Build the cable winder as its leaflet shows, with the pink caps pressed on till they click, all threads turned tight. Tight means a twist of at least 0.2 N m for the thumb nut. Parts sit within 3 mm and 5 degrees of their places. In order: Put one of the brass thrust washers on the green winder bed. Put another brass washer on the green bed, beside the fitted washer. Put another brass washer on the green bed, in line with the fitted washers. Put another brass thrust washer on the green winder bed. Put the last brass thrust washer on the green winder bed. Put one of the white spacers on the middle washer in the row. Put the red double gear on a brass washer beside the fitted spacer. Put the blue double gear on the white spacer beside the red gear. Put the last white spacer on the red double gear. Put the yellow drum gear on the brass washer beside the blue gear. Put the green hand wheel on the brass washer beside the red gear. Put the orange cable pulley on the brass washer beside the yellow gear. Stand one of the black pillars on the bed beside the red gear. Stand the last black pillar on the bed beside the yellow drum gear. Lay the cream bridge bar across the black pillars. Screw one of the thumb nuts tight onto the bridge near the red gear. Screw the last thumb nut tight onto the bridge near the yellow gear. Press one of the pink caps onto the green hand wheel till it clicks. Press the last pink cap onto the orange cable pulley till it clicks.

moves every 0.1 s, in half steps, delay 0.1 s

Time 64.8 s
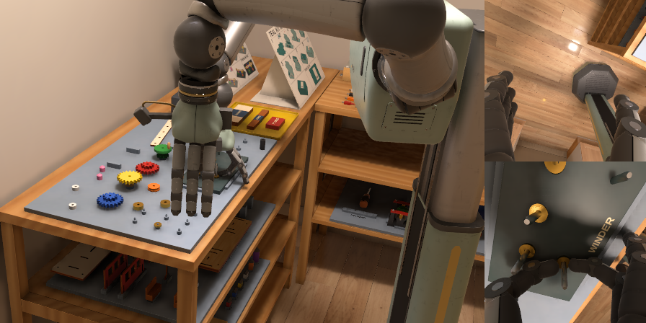C526 R496698632503600500599497513011t500483629i523580645m500512631r477577645e519584688 L488621478500600499502501600126t500576645i523426647m500426647r477426647e553543444

Rt500498500
Rt500497500i500505497m500504500r500506497
Rt500495500i500513492m500507500r500514492
Rt500493500i500517489m500509500r500514492
Rt500495500i500515490r500514492
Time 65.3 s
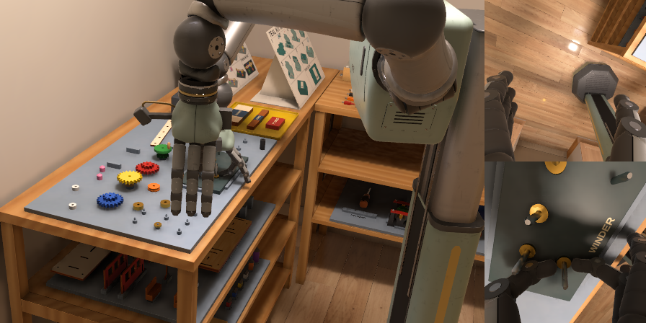C526 R496698632503600500599497513021t500479629i523589639m500518631r477588640e519584688 L488621478500600499502501600126t500576645i523426647m500426647r477426647e553543444

Rt500497500i500511492r500511492
Ri500508494r500510492
hold
Rr500502498
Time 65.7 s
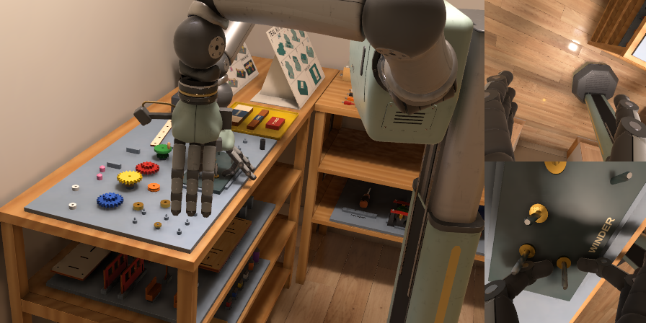C526 R496698632503600500599497513028t500476629i523602630m500522631r477597634e519584688 L488621478500600499502501600126t500576645i523426647m500426647r477426647e553543444

R503494500
R503488500
R502470501r500504497
R502450501r500505496
R501436498
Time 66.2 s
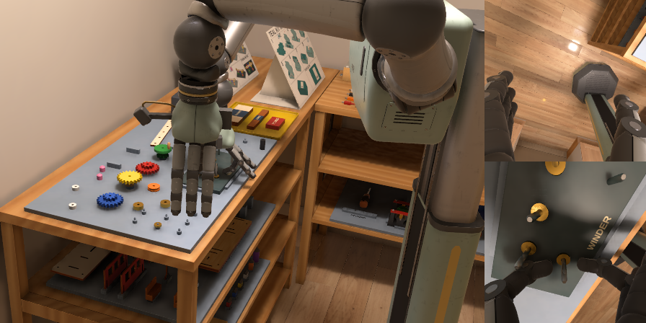C526 R496695632503600500599497513028t500476629i523602629m500522631r477595636e519583689 L488621478500600499502501600126t500576645i523426647m500426647r477426647e553543444

R500432494r500504496
R493444481r500504496
R483462464
R471482442501496498500r500503498
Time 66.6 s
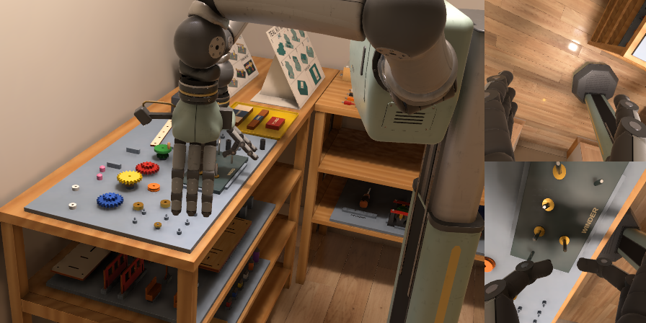C526 R495681629503600500599497513028t500476629i523602629m500522631r477599633e519575688 L488621478500600499502501600126t500576645i523426647m500426647r477426647e553543444

R459492422500494500500e445492420
R456498408500494500500r500504496
R454498404500494500500
R454502404500494500500r500502498
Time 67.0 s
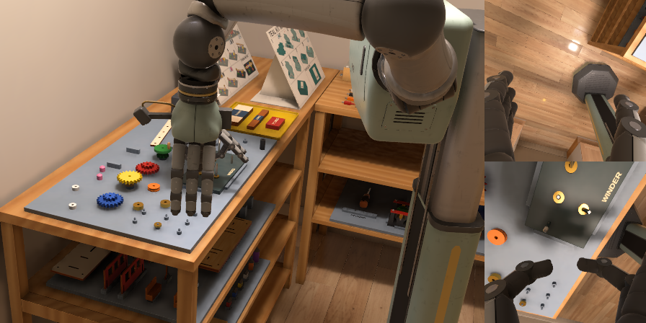C526 R485679611504600501598496517028t500476629i523602629m500522631r477601630e507575670 L488621478500600499502501600126t500576645i523426647m500426647r477426647e553543444

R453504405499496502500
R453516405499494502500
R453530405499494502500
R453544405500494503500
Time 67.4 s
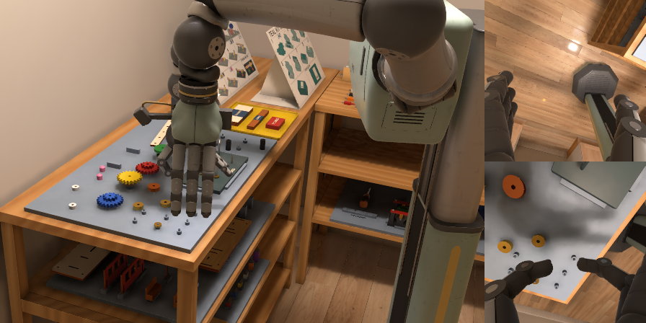C526 R475682590504600501598496521028t500476629i523602629m500522631r477603629e500579647 L488621478500600499502501600126t500576645i523426647m500426647r477426647e553543444

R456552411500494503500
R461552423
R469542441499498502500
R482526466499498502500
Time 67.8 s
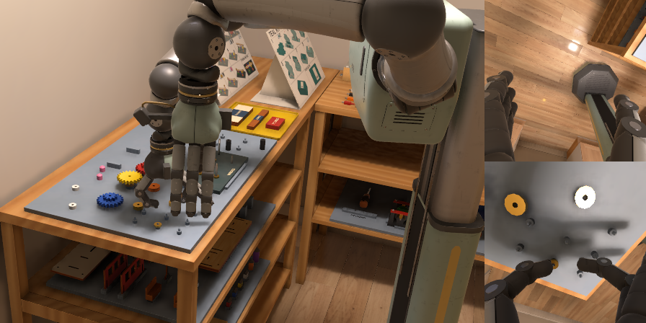C526 R466693571504600501597496524028t500476629i523602629m500522631r477603629e499588625 L488621477500600499502501600126t500576645i523426647m500426647r477426647e553543444

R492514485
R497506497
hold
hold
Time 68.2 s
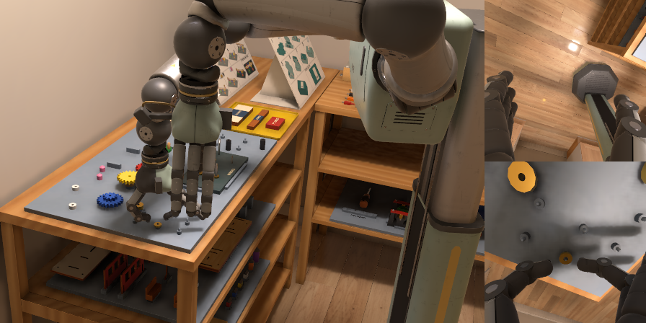C526 R464696568504600501597496525028t500476629i523602629m500522631r477603629e500590622 L488621478500600499502501600126t500576645i523426647m500426647r477426647e553543444

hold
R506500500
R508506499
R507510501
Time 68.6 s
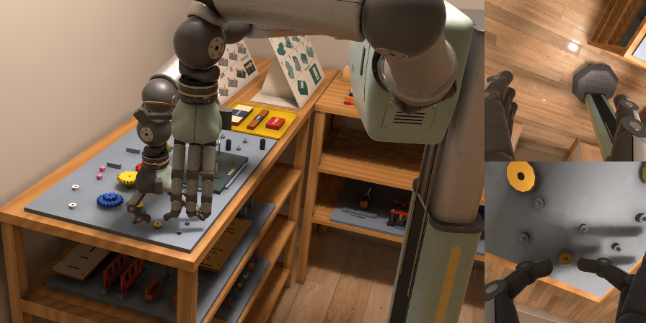C526 R464696567503600501597497525028t500476629i523602629m500522631r477603629e500590622 L488621478500600499502501600126t500576645i523426647m500426647r477426647e553543444

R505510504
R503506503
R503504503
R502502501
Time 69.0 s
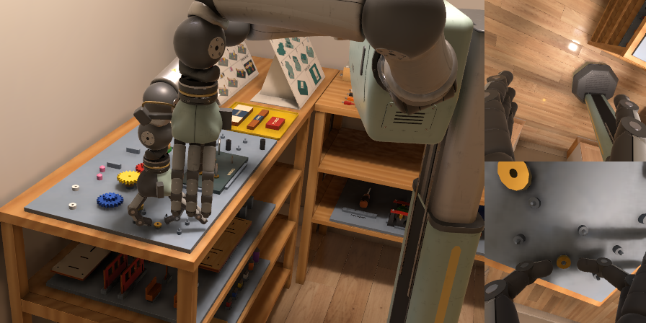C526 R464699568503600501597497525028t500476629i523602629m500522631r477603629e500591622 L488621478500600499502501600126t500576645i523426647m500426647r477426647e553543444

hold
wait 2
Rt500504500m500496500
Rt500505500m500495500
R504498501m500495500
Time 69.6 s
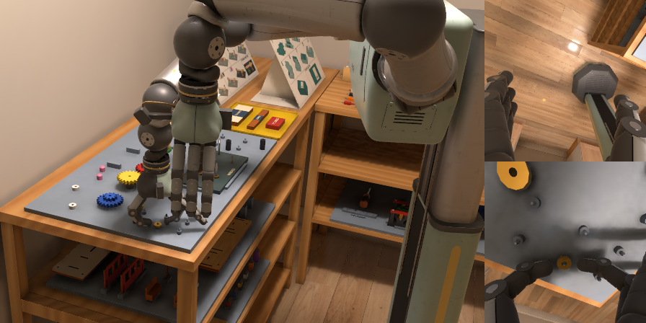C526 R464699567503600501597497525024t500478629i523602629m500519631r477603629e500592621 L488621478500600499502501600126t500576645i523426647m500426647r477426647e553543444

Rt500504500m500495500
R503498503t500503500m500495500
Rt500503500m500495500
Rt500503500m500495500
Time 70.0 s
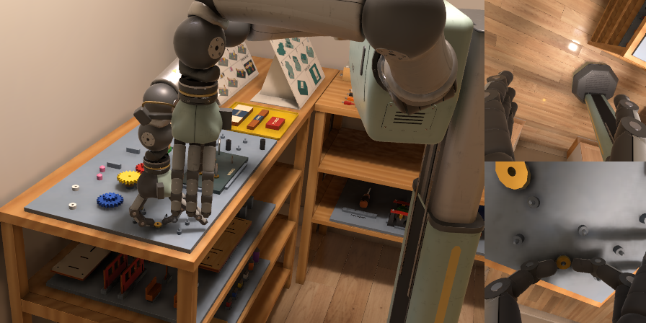C526 R465699567503600501597497525014t500482629i523602629m500514631r477603629e500592622 L488621478500600499502501600126t500576645i523426647m500426647r477426647e553543444

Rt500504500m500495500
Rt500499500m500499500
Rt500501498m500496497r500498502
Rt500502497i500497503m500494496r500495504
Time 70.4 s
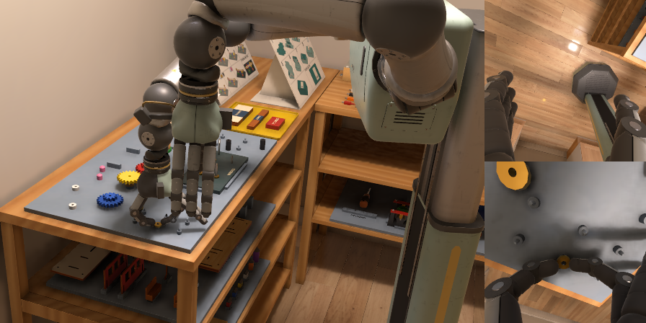C526 R465699567503600501597497525012t500483630i523602629m500512631r477603629e500591622 L488621478500600499502501600126t500576645i523426647m500426647r477426647e553543444

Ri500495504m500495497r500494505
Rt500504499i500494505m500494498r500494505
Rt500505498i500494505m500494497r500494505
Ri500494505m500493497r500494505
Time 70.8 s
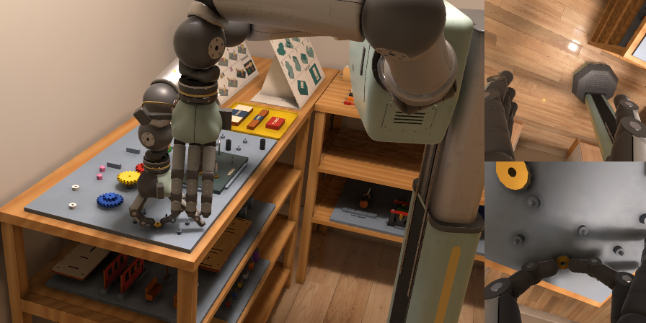C526 R464699567503600501597497525011t500483629i523597634m500511630r477596634e500591622 L488621478500600499502501600126t500576645i523426647m500426647r477426647e553543444

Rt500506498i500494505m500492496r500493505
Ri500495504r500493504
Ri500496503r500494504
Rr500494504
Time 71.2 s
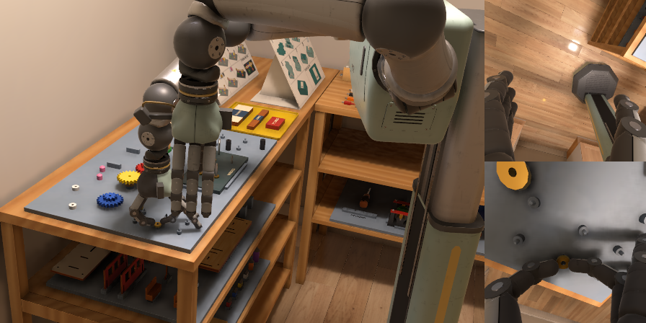C526 R464699567503600501597497525011t500483629i523591639m500511631r477588640e500591622 L488621478500600499502501600126t500576645i523426647m500426647r477426647e553543444

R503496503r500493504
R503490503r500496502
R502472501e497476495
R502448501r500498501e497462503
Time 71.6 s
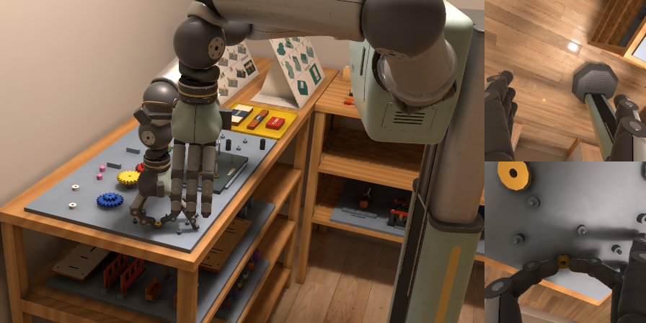C526 R465696568503600501597497525010t500483629i523590640m500511631r477583643e499589622 L488621478500600499502501600126t500576645i523426647m500426647r477426647e553543444

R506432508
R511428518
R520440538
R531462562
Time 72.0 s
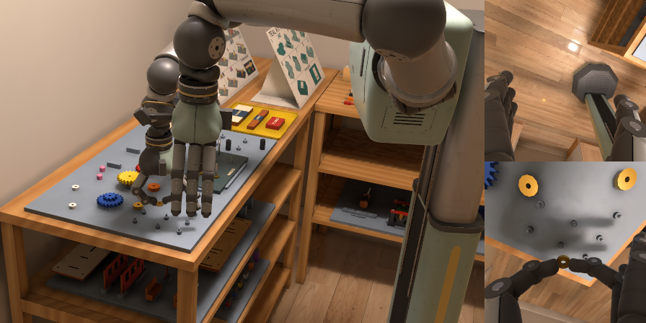C526 R466683571503600501597497525010t500483629i523590640m500511631r477581644e499580630 L488621477500600499502501600126t500576645i523426647m500426647r477426647e553543444

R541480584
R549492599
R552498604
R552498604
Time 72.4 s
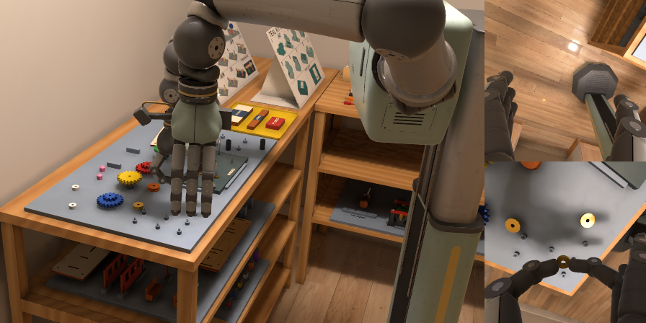C526 R476680591503600500597497525010t500483629i523590640m500511631r477581644e501577652 L488621478500600499502501600126t500576645i523426647m500426647r477426647e553543444

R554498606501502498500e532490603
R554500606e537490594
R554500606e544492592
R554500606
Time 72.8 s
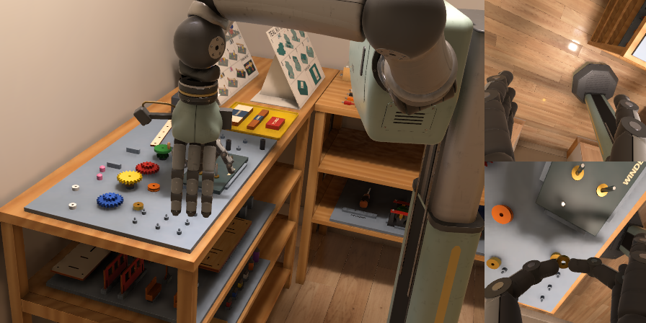C526 R487680614503600501597497524010t500483629i523590640m500511631r477581644e510574674 L488621478500600500502500600126t500576645i523426647m500426647r477426647e553543444

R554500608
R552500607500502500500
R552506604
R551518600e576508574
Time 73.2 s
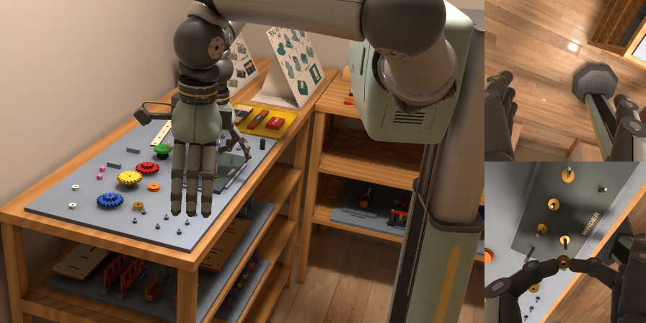C526 R496680634503600501597497523010t500483629i523590640m500511631r477581644e521575690 L488621478500600499502501600126t500576645i523426647m500426647r477426647e553543444

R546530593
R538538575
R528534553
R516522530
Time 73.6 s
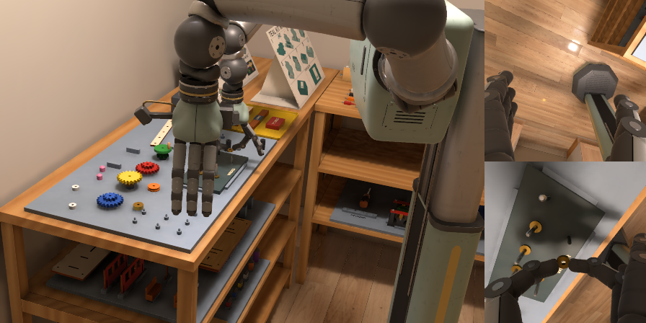C526 R505687652503600501597497523010t500483629i523590640m500511631r477581644e537578705 L488621478500600499502501600126t500576645i523426647m500426647r477426647e553543444

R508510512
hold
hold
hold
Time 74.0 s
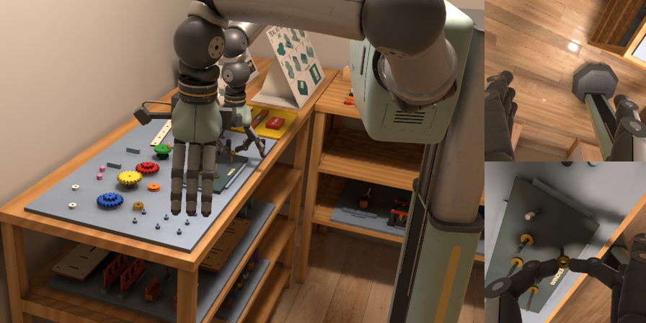C526 R507689655503600501597497523010t500483629i523590640m500511631r477581644e540580707 L488621478500600499502501600126t500576645i523426647m500426647r477426647e553543444

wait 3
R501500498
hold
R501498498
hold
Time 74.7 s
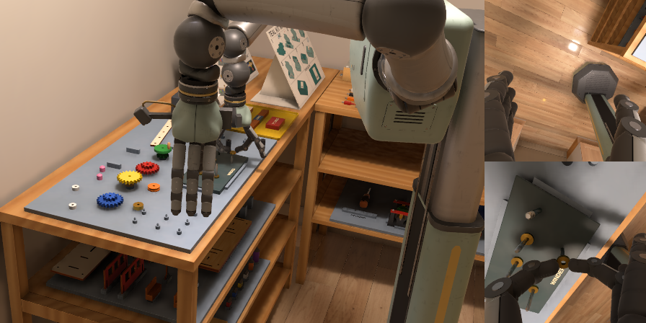C526 R506689655503600501597497523010t500483629i523590640m500511631r477581644e540580707 L488621478500600499502501600126t500576645i523426647m500426647r477426647e553543444

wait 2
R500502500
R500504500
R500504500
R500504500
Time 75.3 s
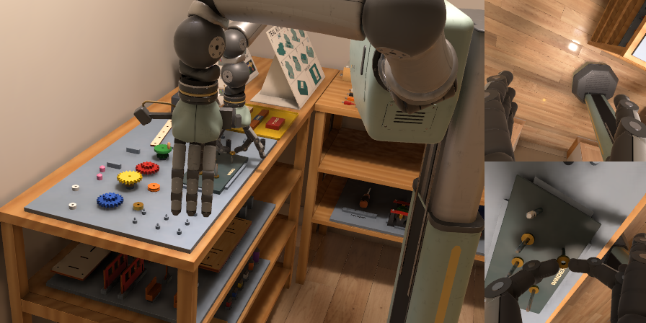C526 R506690655503600501597497523010t500483629i523590640m500511631r477581644e539580706 L488621478500600499502501600126t500576645i523426647m500426647r477426647e553543444

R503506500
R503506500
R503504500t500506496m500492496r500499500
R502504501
